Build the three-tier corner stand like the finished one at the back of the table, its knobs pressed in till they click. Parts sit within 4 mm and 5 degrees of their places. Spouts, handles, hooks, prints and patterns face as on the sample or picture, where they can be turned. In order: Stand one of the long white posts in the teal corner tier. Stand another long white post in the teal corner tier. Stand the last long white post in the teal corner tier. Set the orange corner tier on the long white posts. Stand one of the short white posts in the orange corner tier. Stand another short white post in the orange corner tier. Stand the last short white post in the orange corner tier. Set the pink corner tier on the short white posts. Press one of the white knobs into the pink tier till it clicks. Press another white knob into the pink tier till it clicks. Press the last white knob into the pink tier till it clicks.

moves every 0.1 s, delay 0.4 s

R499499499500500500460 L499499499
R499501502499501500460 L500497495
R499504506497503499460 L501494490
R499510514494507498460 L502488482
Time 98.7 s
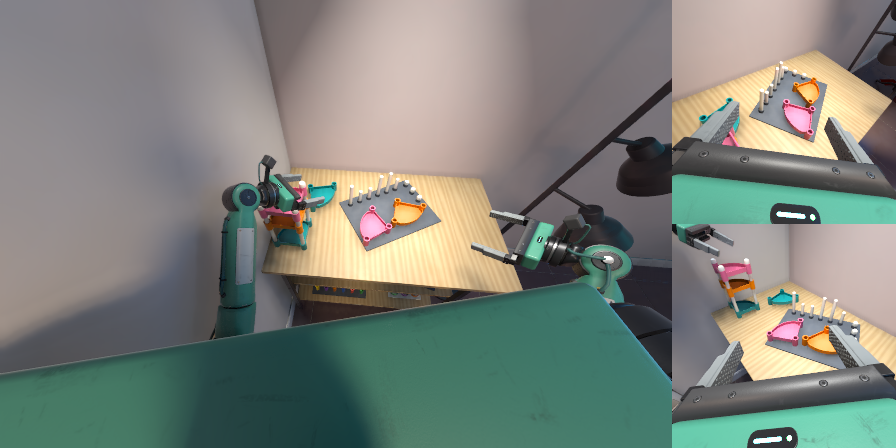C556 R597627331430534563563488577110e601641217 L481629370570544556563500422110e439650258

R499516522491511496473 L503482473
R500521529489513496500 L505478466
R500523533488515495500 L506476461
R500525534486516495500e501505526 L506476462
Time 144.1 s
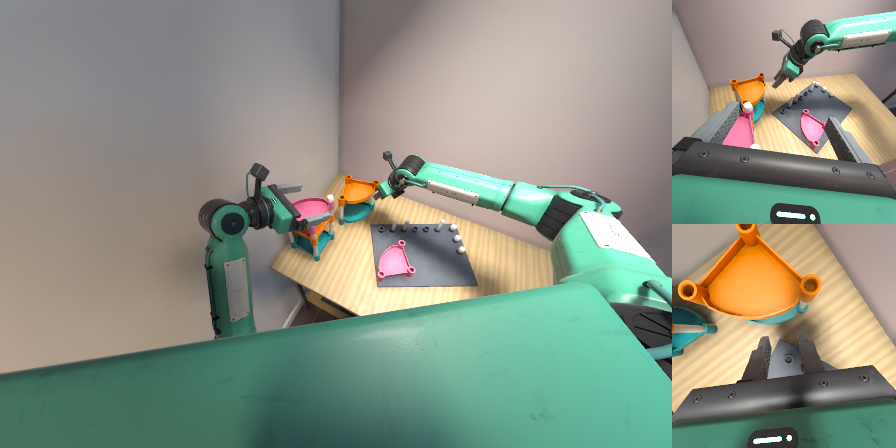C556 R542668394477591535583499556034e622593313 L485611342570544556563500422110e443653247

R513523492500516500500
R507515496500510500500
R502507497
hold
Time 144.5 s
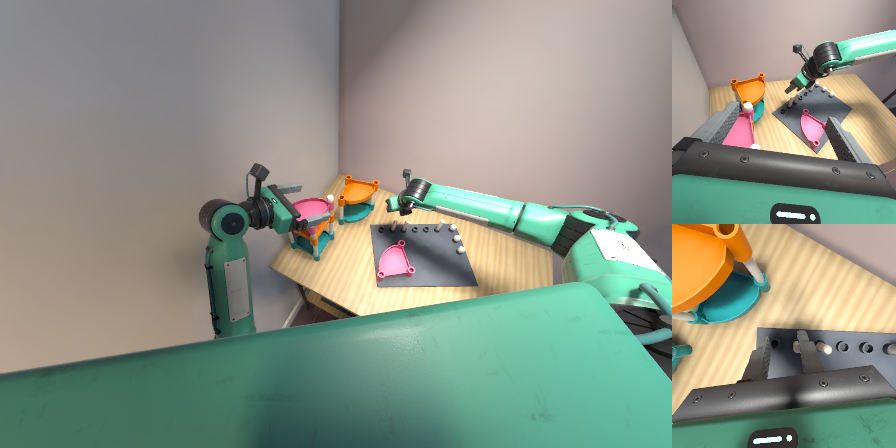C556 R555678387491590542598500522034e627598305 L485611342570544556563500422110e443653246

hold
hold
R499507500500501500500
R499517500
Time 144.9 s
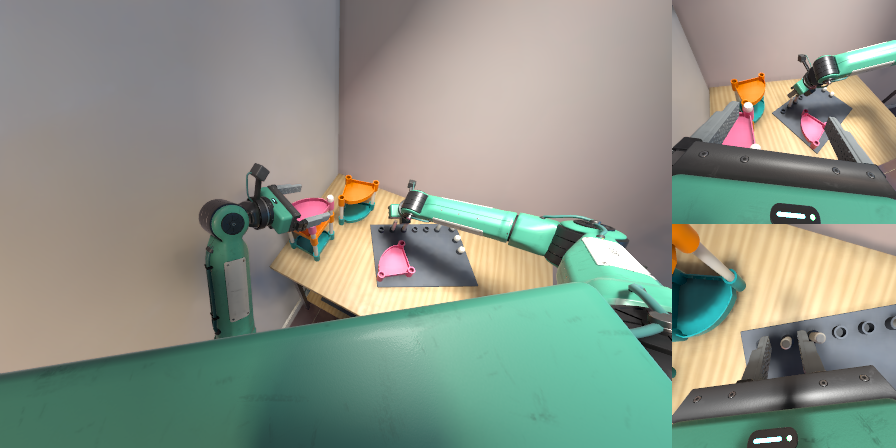C556 R561687384500590543600500500034e626602303 L485611342570544556563500422110e443653246

R500524499
R500524498
R499520498
R499514499
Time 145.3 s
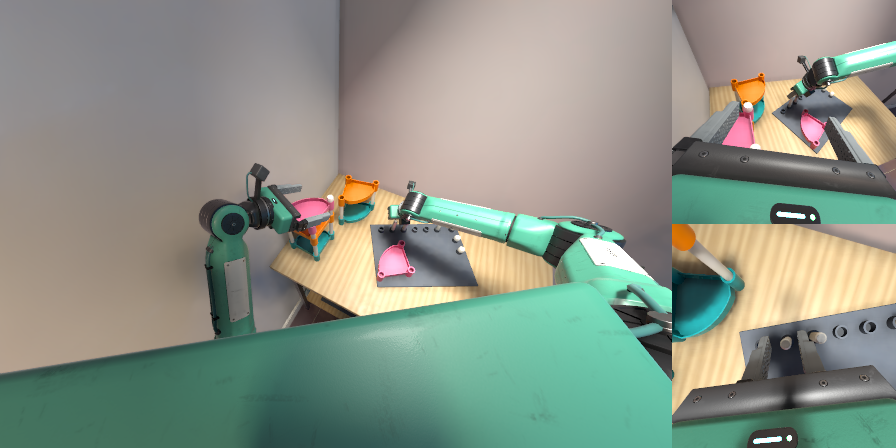C556 R560690384500590543600500499034e625603303 L485611342570544556563500422110e443653246

R500507499
R499501499
hold
R499498499500500500466
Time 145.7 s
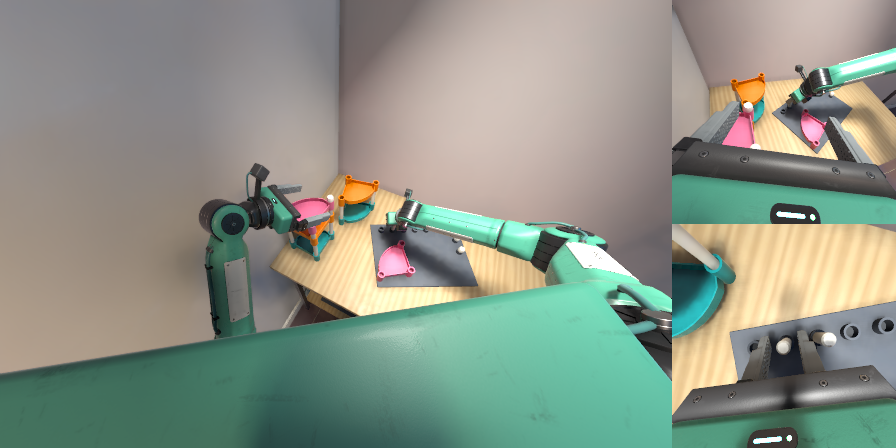C556 R561700384500590543600500499034e622608303 L485611342570544556563500422110e443653246

hold
hold
R500499499
hold
hold
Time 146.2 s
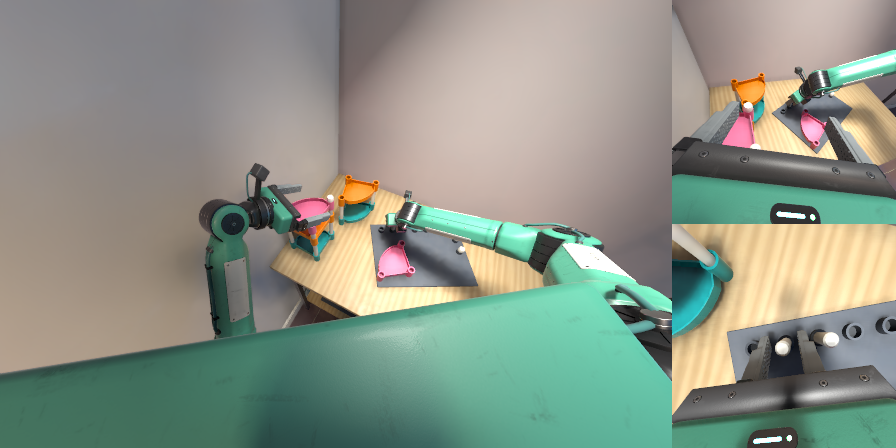C556 R561701384500590543600500499033e621609303 L485611342570544556563500422110e443653246

hold
R499492499
R499483499
R498471499
R497461500500499500500e510482505
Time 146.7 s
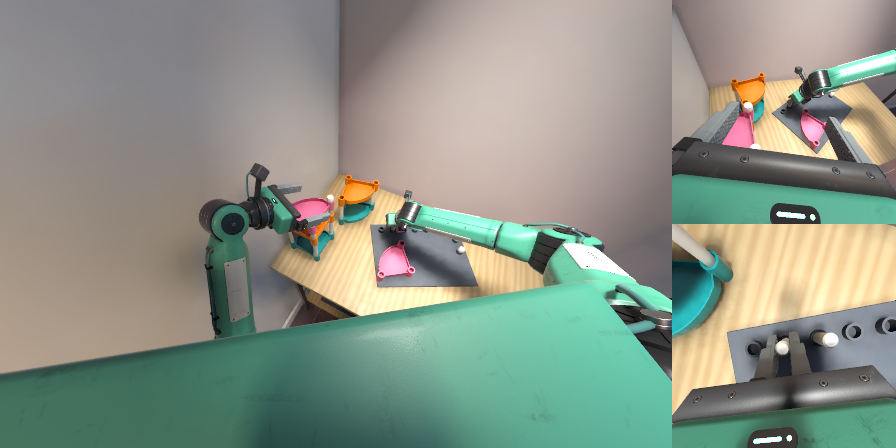C556 R561701384500590543600500499014e621609303 L485611342570544556563500422110e443653246

R493454503500498500500
R488452506500497500500
R482454510500496499500
R477456515500495499500
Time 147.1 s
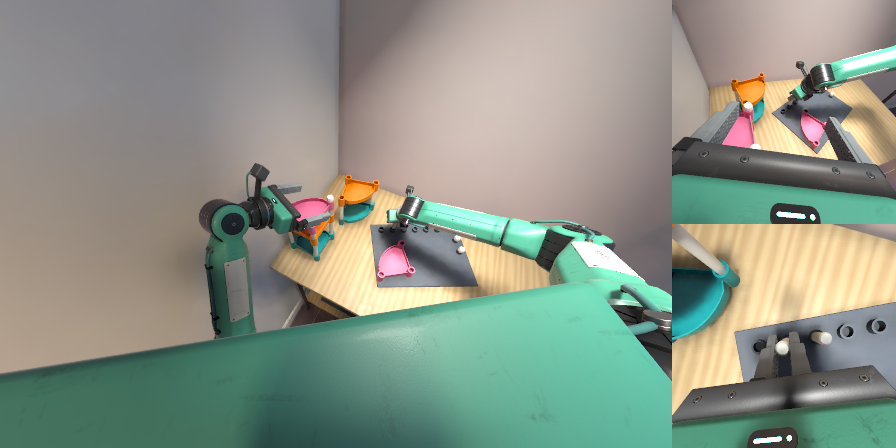C556 R560692384500590543600500499014e623606303 L485611342570544556563500422110e443653246

R472461519500494500500
R468465521500494500500
R466468523500495500500e475493526
R464471524500495500500e472492527
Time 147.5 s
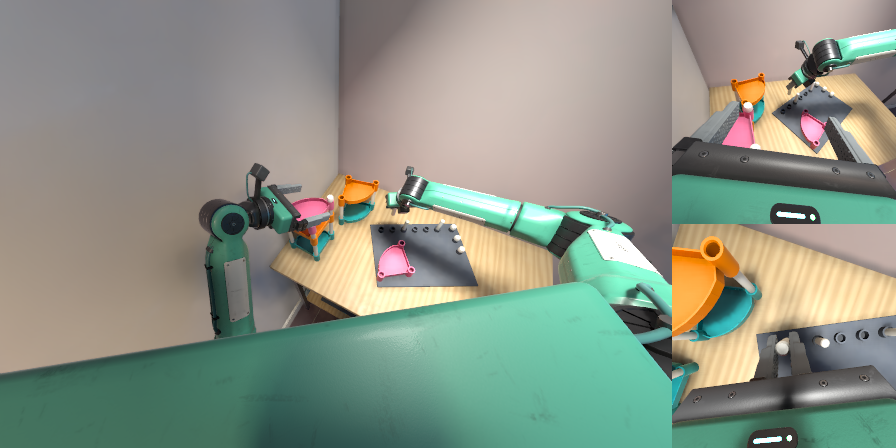C556 R555673388498590543600500505014e626598306 L485611342570544556563500422110e443653246

R462475525501495500500
R461479527501495500500
R460485528500495500500
R459491527500495500500
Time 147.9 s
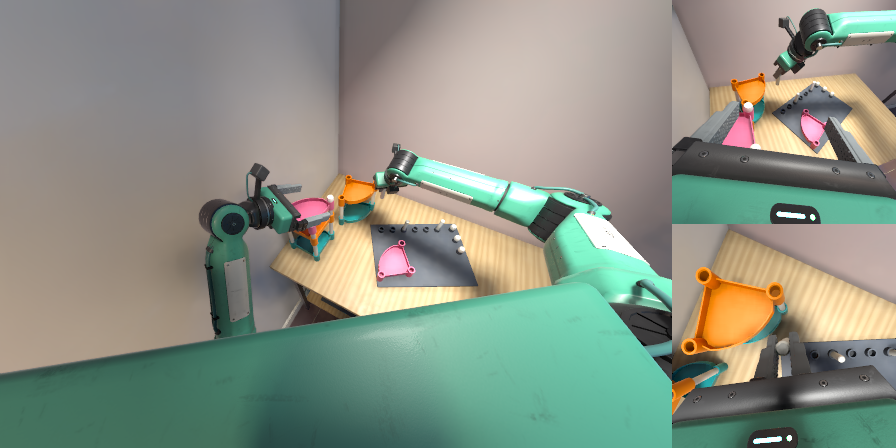C556 R541658398495590542599500513014e618595315 L485611342570544556563500422110e443653246

R463499525501495500500
R469505521501496500500
R478508514501497500500
R487507508
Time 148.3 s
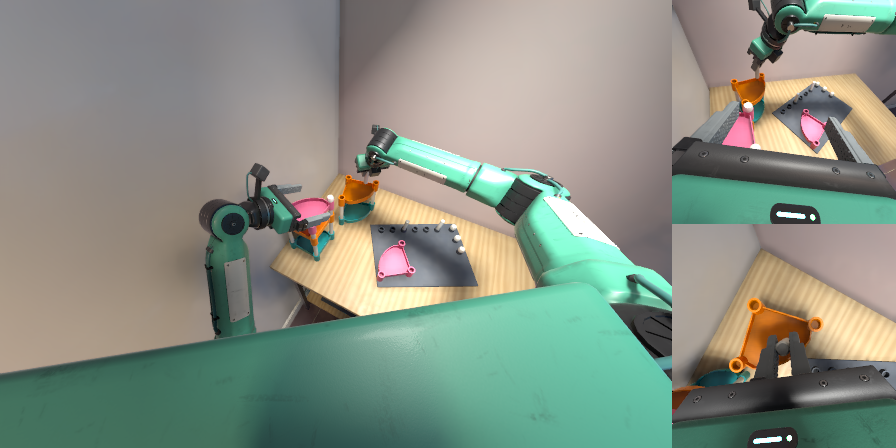C556 R525651410491591541598500521014e604593326 L485611342570544556563500422110e443653246

R495504503
hold
hold
hold
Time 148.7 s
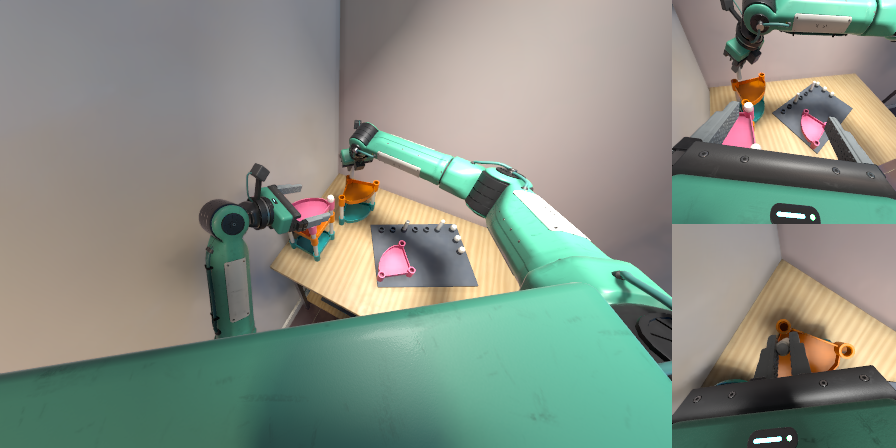C556 R513654418489590541596500526014e589594332 L486611342570544556563500422110e443653246

R498500504
R497501509
R496501511
R497502509
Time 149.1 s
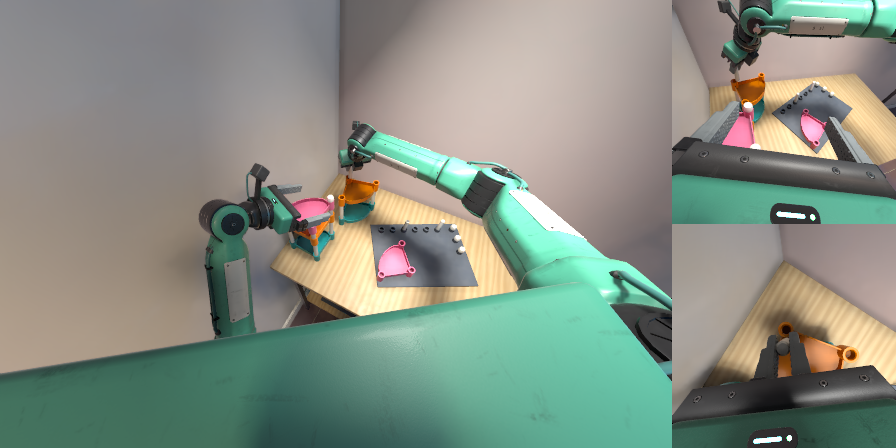C556 R512655419489590542596500526014e587594333 L485611342570544556563500422110e443653246

R499503505500500500500
R499505501
R500508498
R500509498
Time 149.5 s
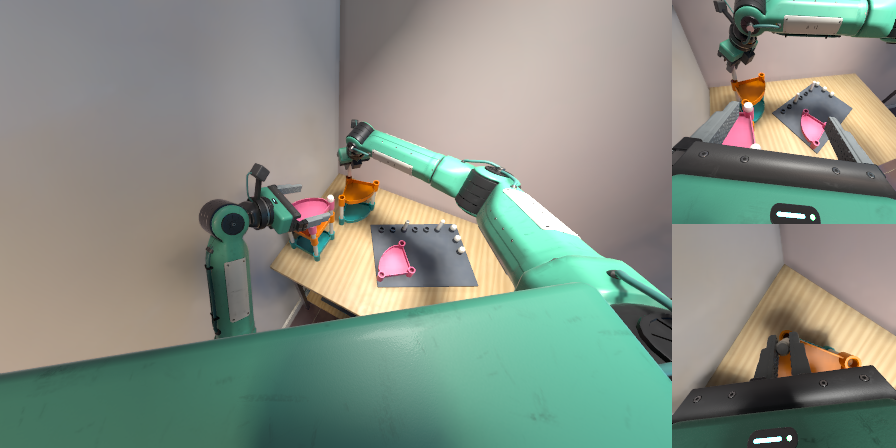C556 R511656423489590542596500526014e584594334 L485611342570544556563500422110e443653246

R500510498
R501511497
R501512497
R501516498
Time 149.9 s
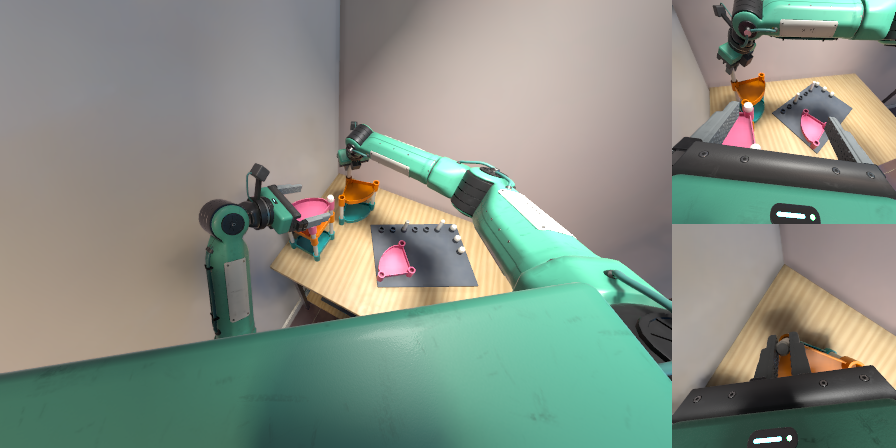C556 R511659424489590542596500526014e581595334 L485611342570544556563500422110e443653246

R501519498
R502519499
R502514498
hold
